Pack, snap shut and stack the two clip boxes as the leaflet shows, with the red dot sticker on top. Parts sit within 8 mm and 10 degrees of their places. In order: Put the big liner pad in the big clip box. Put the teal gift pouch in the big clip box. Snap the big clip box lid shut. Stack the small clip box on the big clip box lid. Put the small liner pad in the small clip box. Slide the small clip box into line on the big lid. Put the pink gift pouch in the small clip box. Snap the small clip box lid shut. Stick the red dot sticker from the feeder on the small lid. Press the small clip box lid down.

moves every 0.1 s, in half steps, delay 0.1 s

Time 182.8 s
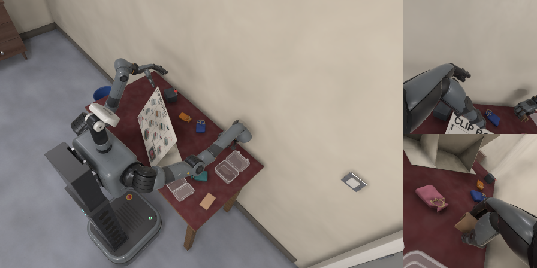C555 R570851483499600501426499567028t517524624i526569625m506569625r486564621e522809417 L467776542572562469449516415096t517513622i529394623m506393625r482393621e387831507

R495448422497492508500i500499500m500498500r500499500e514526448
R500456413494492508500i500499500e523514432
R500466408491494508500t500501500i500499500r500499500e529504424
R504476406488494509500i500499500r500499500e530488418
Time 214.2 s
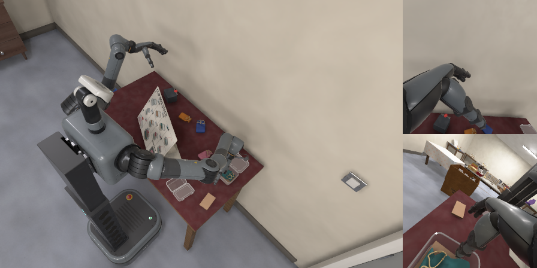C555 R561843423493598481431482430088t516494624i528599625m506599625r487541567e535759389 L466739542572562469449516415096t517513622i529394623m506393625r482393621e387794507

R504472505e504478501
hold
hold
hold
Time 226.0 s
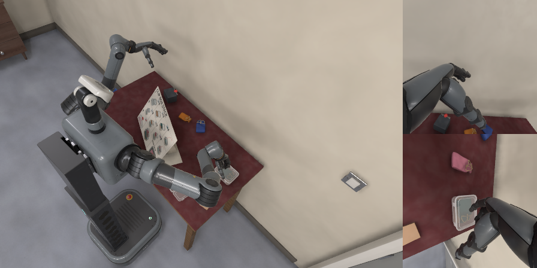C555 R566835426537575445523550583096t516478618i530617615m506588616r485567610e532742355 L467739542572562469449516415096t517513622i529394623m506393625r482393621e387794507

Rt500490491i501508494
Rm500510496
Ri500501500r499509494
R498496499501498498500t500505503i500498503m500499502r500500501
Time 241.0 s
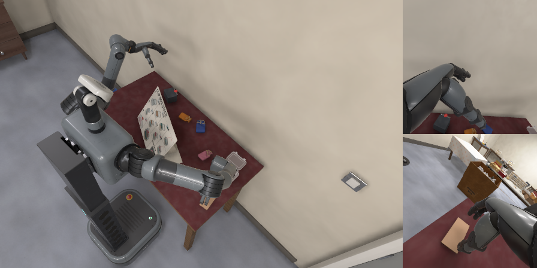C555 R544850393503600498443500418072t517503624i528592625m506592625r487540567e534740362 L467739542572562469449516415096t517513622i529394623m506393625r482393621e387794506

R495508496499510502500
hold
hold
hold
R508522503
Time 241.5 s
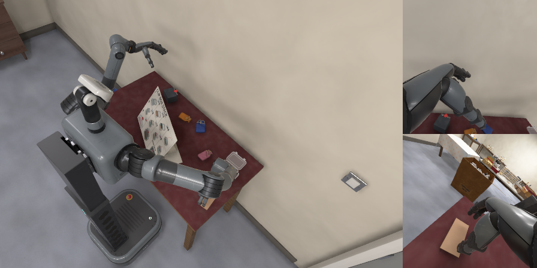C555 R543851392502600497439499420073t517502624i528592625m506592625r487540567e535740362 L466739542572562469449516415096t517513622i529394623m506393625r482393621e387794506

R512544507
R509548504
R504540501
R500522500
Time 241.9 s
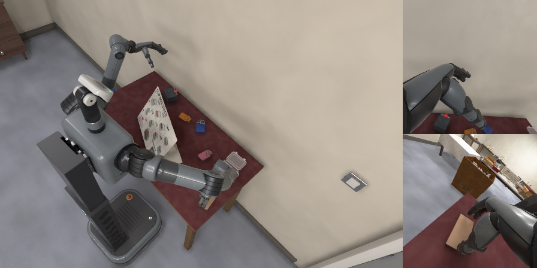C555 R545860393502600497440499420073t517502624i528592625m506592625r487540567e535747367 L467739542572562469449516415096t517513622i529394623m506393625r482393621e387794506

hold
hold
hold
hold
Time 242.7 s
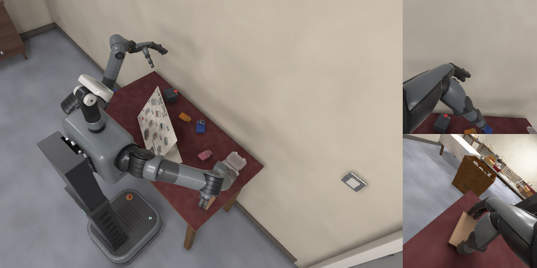C555 R545862393502600497440499420073t517502624i528592625m506592625r487540567e535748367 L467739542572562469449516415096t517513622i529394623m506393625r482393621e387794506

R500506500
R500508500
R500508500
hold
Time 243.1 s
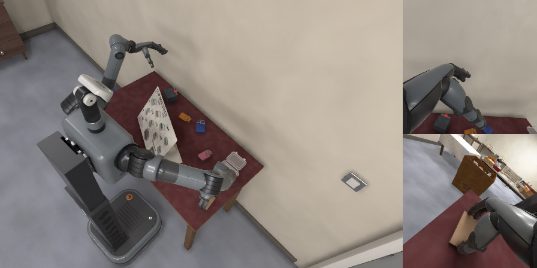C555 R545863393502600497440499420074t517501624i528592625m506593625r487540567e535748368 L466739542572562469449516415096t517513622i529394623m506393625r482393621e387794506

hold
Rm500499500
hold
hold
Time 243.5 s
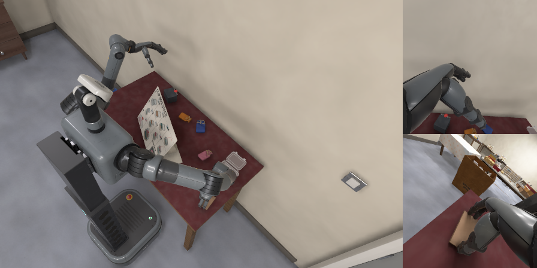C555 R545863393502600497440499420074t517501624i528592625m506592624r487540567e535748368 L466739542572562469449516415096t517513622i529394623m506393625r482393621e387794506

Rt500505500i500496500m500495500
R500506500t500510500i499490500m500490500
Rt500512500i499488500m500488500
R501504498t501512500i499488500m500488500
Rt501500500i499488500m500488500
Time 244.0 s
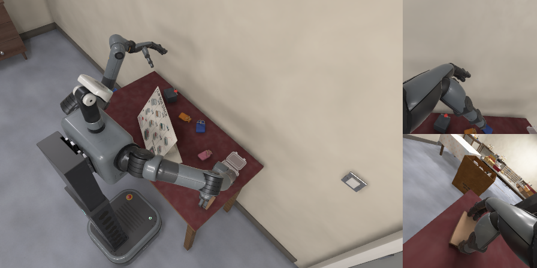C555 R545863393502600497440499420060t516507623i527584625m506584624r487540567e535748368 L466739542572562469449516415096t517513622i529394623m506393625r482393621e387794506

R500506500t501509500i500497500m500497500r500500499
R500506500t502521498i499493499m500494498r500500497
Rt502532495i499488498m500490497
Rt502529495i499487498m500488497r500500497
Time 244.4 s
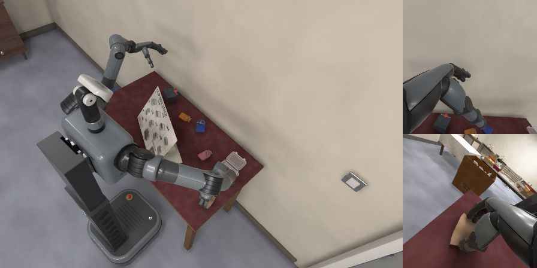C555 R545862394503600497440500420044t517516623i526577624m506577624r487540565e536748368 L466739542572562469449516415096t517513622i529394623m506393625r482393621e387794506

Rt502523495i499488498m500489498r500500497
R498504496t501510498i499492499m500492499r500500497
Rt500500501i500496500m500496501r500500497
Rt500496502i500499501m500499502r500500497
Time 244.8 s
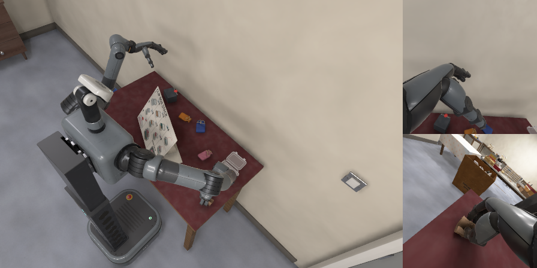C555 R545863394503600497440500420009t518538620i525563623m506564621r487540561e535748368 L466739542572562469449516415096t517513622i529394623m506393625r482393621e387794506

Rt500495502
Rt500495502r500501498
hold
Rr500501500
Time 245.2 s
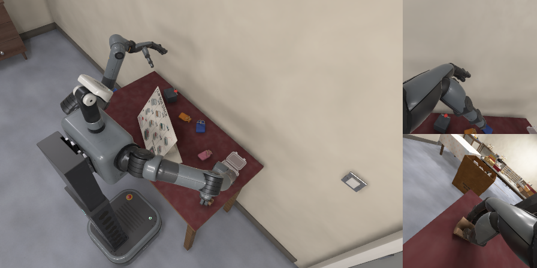C555 R545863393503600497440499420013t517534621i525564624m506564623r487541558e535748368 L466738542572562469449516415096t517513622i529394623m506393625r482393621e387794506

R502496501t500496502m500500501r500500502
R502478501t500495502i500500501r500500503
R500460500r500500503
R500454500t500499500i500499500m500499500r500500503
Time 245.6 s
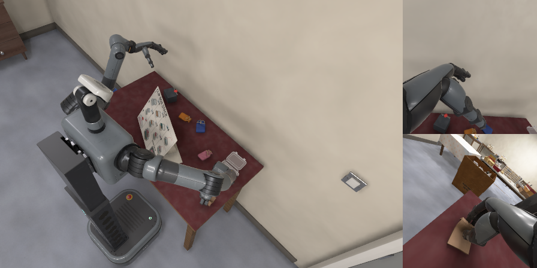C555 R545859393502600497440499420019t517529624i525565625m506564624r487541560e535745366 L467739542572562469449516415096t517513622i529394623m506393625r482393621e387794506

R500462500t500501500i500498500m500498500r500499503
R500480500
Rm500499500
Rm500499500r500500501
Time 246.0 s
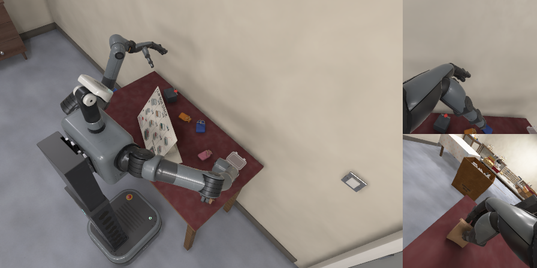C555 R545853393503600497440499420018t517528624i525564625m506563625r487540564e535742364 L466738542572562469449516415096t517513622i529394623m506393625r482393621e387794506

hold
Rt500502500i500499500r500500501
hold
Rr500500501
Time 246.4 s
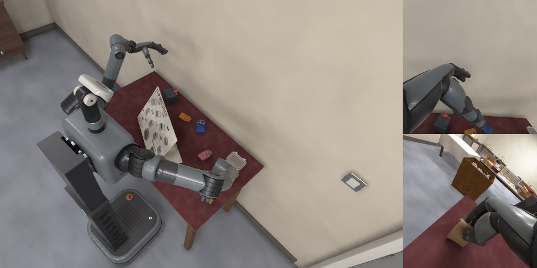C555 R545853393502600497440499420017t517529624i525563625m506563625r487540565e535742364 L467739542572562469449516415096t517513622i529394623m506393625r482393621e387794506

Ri500498500m500499500
Rm500498500
R502492504500494500500t500502499
R511476513498478499500i500498499
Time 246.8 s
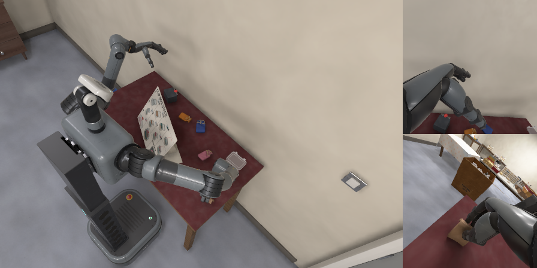C555 R545853393502600497440499420016t517529624i525562625m506562625r487540565e535742364 L467739542572562469449516415096t517513622i529394623m506393625r482393621e387794506

R523454527498462499500
R533430547497448498500
R539416561497438498500
R541414572497434498500
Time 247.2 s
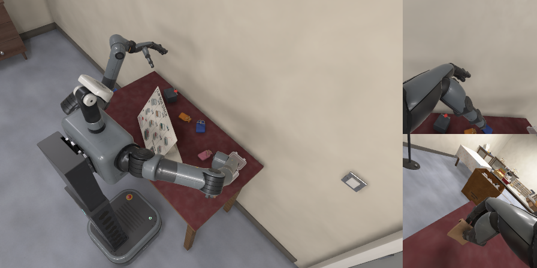C555 R551841401504600497468499405014t517530623i525561624m506561625r487540565e535736367 L467739542572562469449516415096t517513622i529394623m506393625r482393621e387794506

R541420575497434500500
R538438573499436502500
R538456570500436503500
R539476568502434501500
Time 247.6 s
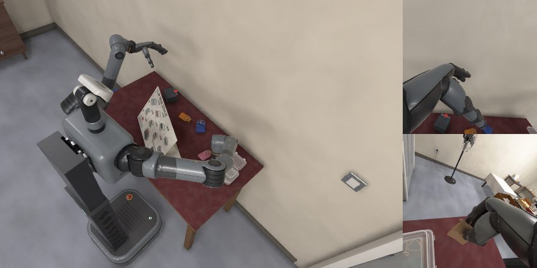C555 R560826417504600499517498402014t517530623i525561624m506561625r487540565e536731372 L466739542572562469449516415096t517513622i529394623m506393625r482393621e387794506

R543496566502436501500
R547512564500438500500e502496534
R547522557501444498500e502500534
R538520546501460498500e502508524
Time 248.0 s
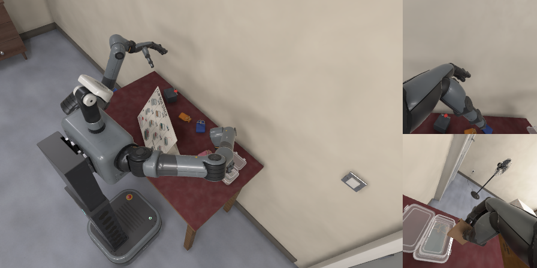C555 R570826431503600500561499421014t517530623i525561624m506561625r487540565e537730379 L466739542572562469449516415096t517513622i529394623m506393625r482393621e387794507

R526516529501476498500
R512510511501488498500
hold
hold
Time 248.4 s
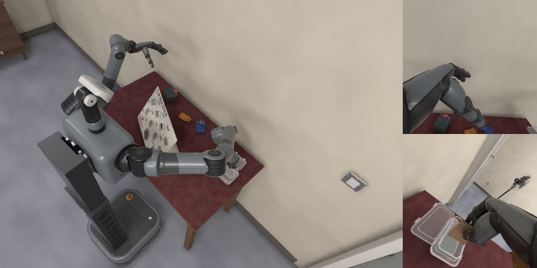C555 R574829437503600501573498432014t517530623i525561624m506561625r487540565e537731381 L467739542572562469449516415096t517513622i529394623m506393625r482393621e387794507

hold
R496516505502502501500
R494532508502504501500
R490538510500506500500
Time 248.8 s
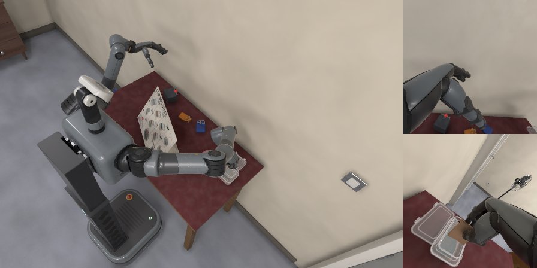C555 R574831437503600502572499431014t517530623i525561624m506561625r487540565e537733383 L466739542572562469449516415096t517513622i529394623m506393625r482393621e387794507

R490538510
R490536510500504500500
R492536507500504500500
R499530502
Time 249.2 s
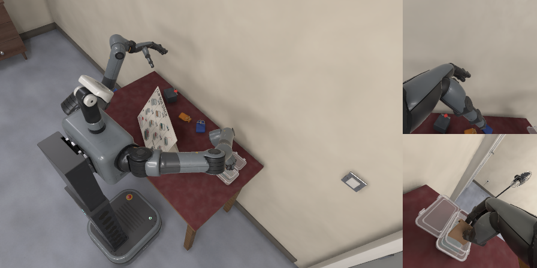C555 R572839439503600502570499429014t517530623i525561624m506561625r487540565e537738388 L467739542572562469449516415096t517513622i529394623m506393625r482393621e387794507

R506524492500502500500
R512518487
R513516485
R507508490
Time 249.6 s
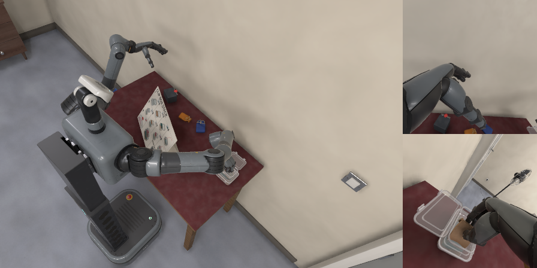C555 R573844438503600501569499428014t517531623i525561624m506561625r487540565e537741388 L466739542572562469449516415096t517513622i529394623m506393625r482393621e387794507

hold
hold
hold
hold
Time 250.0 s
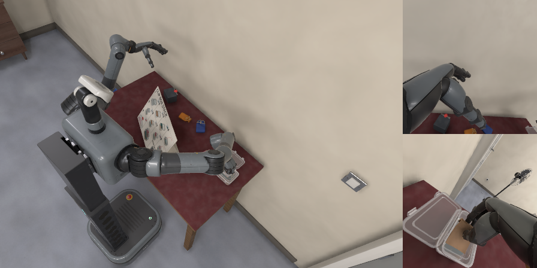C555 R574845437503600501569499428014t517531623i525561624m506561625r487540565e537741388 L466739542572562469449516415096t517513622i529394623m506393625r482393621e387794507

R500494500
R500488500
R500484500
R498484499
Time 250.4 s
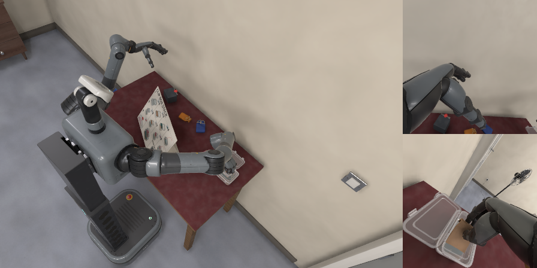C555 R574844437503600502569499428014t517531623i525561624m506561625r487540565e537740388 L467739542572562469449516415096t517513622i529394623m506393625r482393621e387794507

R497484500
R498484503
R498490503
hold
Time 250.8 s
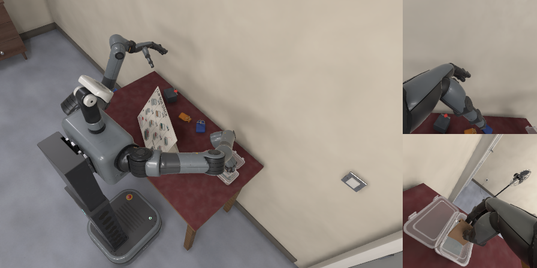C555 R574840437503600502569499428014t517531623i525561624m506561625r487540565e537738386 L466739542572562469449516415096t517513622i529394623m506393625r482393621e387794507

hold
hold
hold
hold
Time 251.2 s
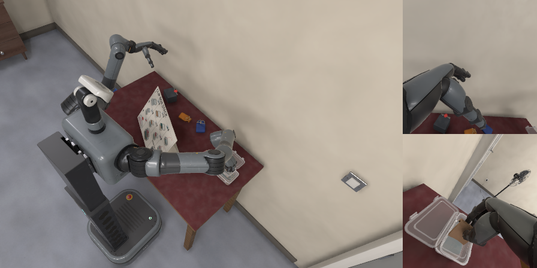C555 R573840437503600501569499428014t517531623i525561624m506561625r487540565e537738386 L467739542572562469449516415096t517513622i529394623m506393625r482393621e387794507

hold
hold
hold
hold
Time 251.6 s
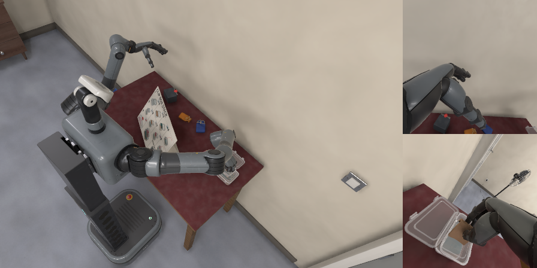C555 R573840437503600501569499428014t517531623i525561624m506561625r487540565e537738386 L466739542572562469449516415096t517513622i529394623m506393625r482393621e387794507

hold
hold
hold
R490496510500502500500
R480494520500506500500
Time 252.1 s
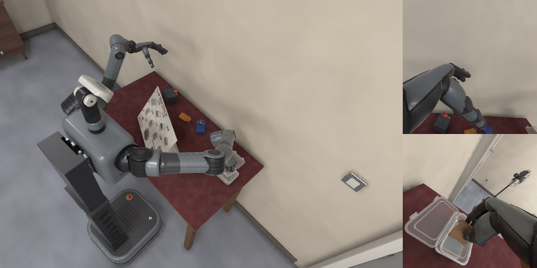C555 R573839438503600502569499427014t517531623i525561624m506561625r487540565e537738387 L467739542572562469449516415096t517513622i529394623m506393625r482393621e387794507

R478496523
R480502520
R489508512
R497514500
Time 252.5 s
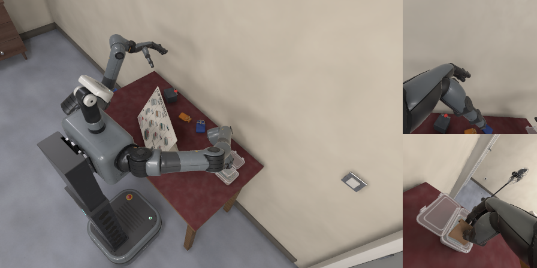C555 R569840442503600501567499426014t517531623i525561624m506561625r487540565e537739390 L466739542572562469449516415096t517513622i529394623m506393625r482393621e387794507

R505516494
R508514493
R508512493
R506514492
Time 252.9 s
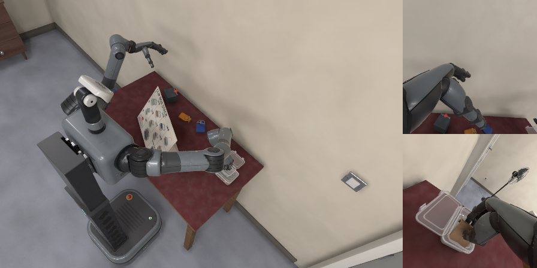C555 R570843441503600501567499426014t517531623i525561624m506561625r487540565e537741391 L467739542572562469449516415096t517513622i529394623m506393625r482393621e387794507

R505514494
R504512495
R502508497
hold
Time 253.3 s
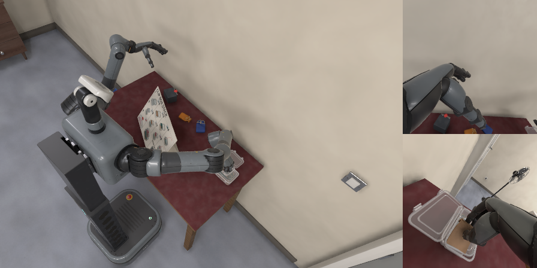C555 R571845440503600501567499426014t517531623i525561624m506561625r487540565e537742391 L467739542572562469449516415096t517513622i529394623m506393625r482393621e387794507

hold
hold
hold
hold
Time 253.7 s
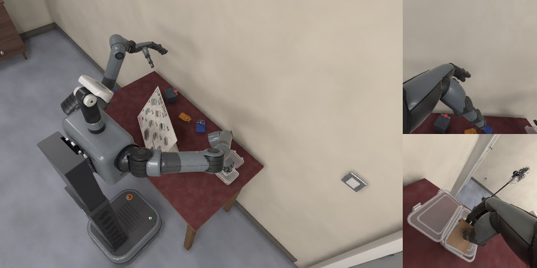C555 R571845440503600501567499426014t517531623i525561624m506561625r487540565e537742391 L467739542572562469449516415096t517513622i529394623m506393625r482393621e387794507

hold
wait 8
R500498500
R500496500t499495501i501506501m500506500
R500492500t499484501i502517501m500517500r500500501
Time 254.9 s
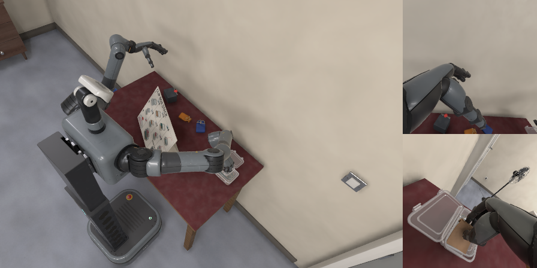C555 R571845440503600501567499426016t517529623i525563625m506563625r487540565e537742390 L467739542572562469449516415096t517513622i529394623m506393625r482393621e387794507

R500490500t500478500i502520500m500519500
R500490500t500482499i502519499m500519499
R500490500i501511499
R500490500t500496500m500505500
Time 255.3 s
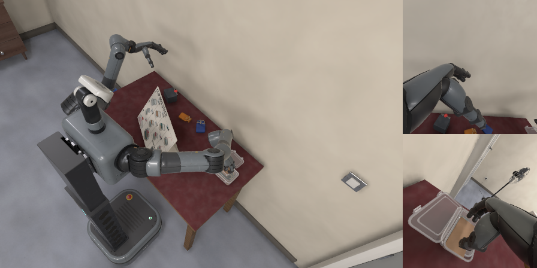C555 R571843440503600501567499426061t517508623i527586625m506586624r487540566e537741390 L466739542572562469449516415096t517513622i529394623m506393625r482393621e387794507

R498490499
R498490499
R501492498
R500494500
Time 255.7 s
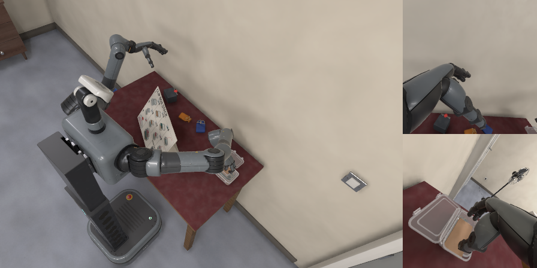C555 R571841440503600501567499426064t517506624i527587624m506587625r487540566e537740389 L466739542572562469449516415096t517513622i529394623m506393625r482393621e387794507

R500496500
hold
R500498500
hold
R500498500
R500490500
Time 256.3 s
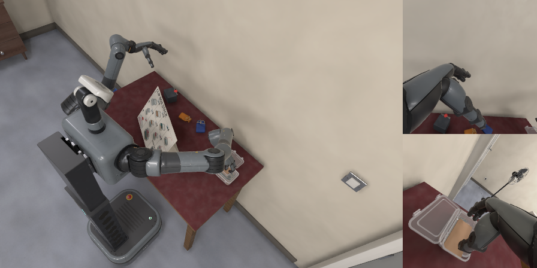C555 R571840440503600501567499426064t517506624i527587624m506587625r487540566e537739389 L467739542572562469449516415096t517513622i529394623m506393625r482393621e387794507

R500482500
hold
R498496499
hold
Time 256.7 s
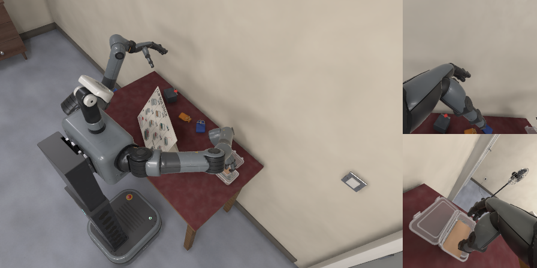C555 R571838440503600502567499426064t517506624i527587624m506587625r487540566e537738388 L466739542572562469449516415096t517513622i529394623m506393625r482393621e387794507

hold
R497514510502494501500
R495526521502490501500
R495530516502492501500
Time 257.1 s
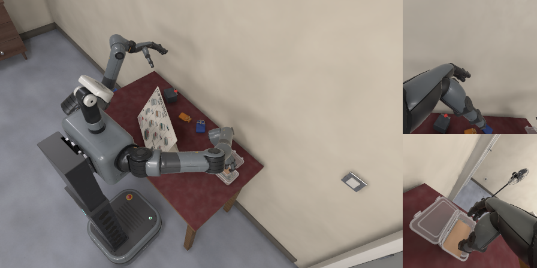C555 R570840441502600502569500428064t517506624i527587624m506587625r487540566e537740390 L466739542572562469449516415096t517513622i529394623m506393625r482393621e387794507

R502526507
R509518494
R515516486
R520516483t502503500
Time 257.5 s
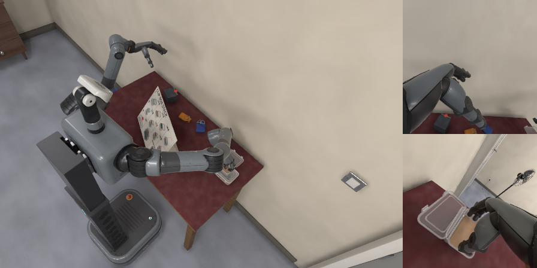C555 R571842443502600504571502430066t515503623i527587624m506586625r487540566e537741390 L465738542572562469449516415096t517513622i529394623m506393625r482393621e387794507

R521514481t502506500m500502499
R512504487t503509501m500502500
R504488495t501505501i500498501m500499500
R496460502i500500501m500500501
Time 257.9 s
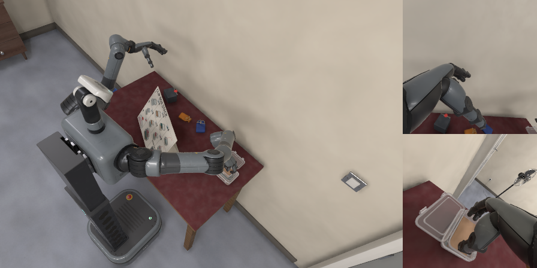C555 R574843440501600503571501430063t517507624i527587624m506587624r487540566e537740388 L467739542572562469449516415096t517513622i529394623m506393625r482393621e387794507

R491448498t500499500
R491454498i500501500m500501500
R496468499i500500499
R500484500
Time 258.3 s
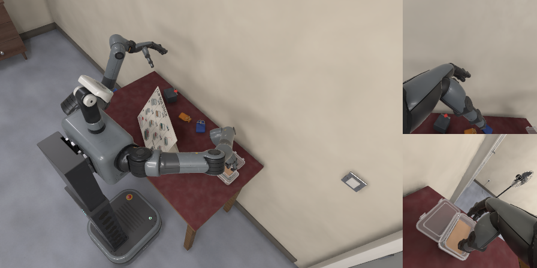C555 R572834440502600503571500430063t517507624i527587625m506587625r487540566e537735385 L466738542572562469449516415096t517513622i529394623m506393625r482393621e387794507

hold
hold
hold
R478494516500500497500t500498500i500502501m500502500
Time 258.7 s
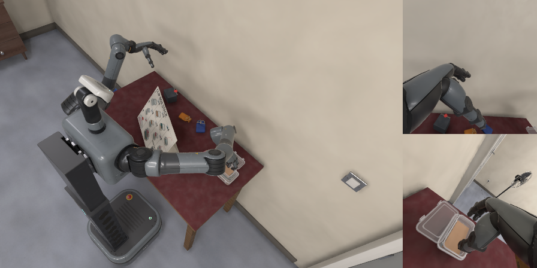C555 R573832440502600503571501430064t517507624i527587624m506587625r487540566e537735385 L467739542572562469449516415096t517513622i529394623m506393625r482393621e387794507

R458488534502502494500
R442486549504506491500i500501500e498494540
R432488555506508489500
R429498559507510490500
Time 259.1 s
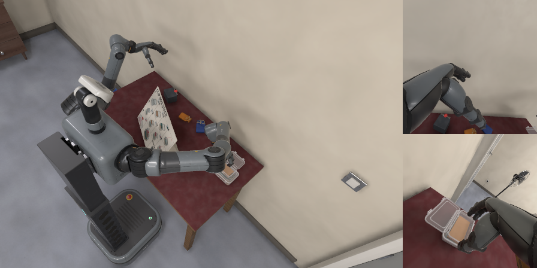C555 R563830448507600505569498427067t517505624i527588625m506589625r487540566e537734392 L467738542572562469449516415096t517513622i529394623m506393625r482393621e387794507

R431512561507512490500
R437532558507514490500
R442550552506512492500
R451564543505508494500
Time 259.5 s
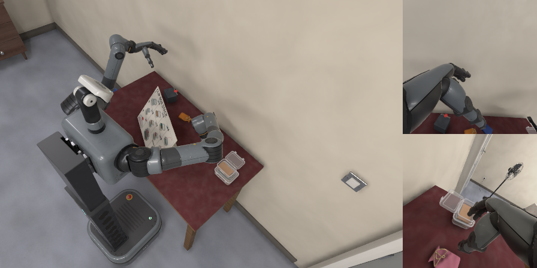C555 R549834461516598509562497421067t517505624i527589625m506589625r487540566e534741406 L466739542572562469449516415096t517513622i529394623m506393625r482393621e387794507

R460566535506502495500
R469554522508500496500
R480536510
R492520504
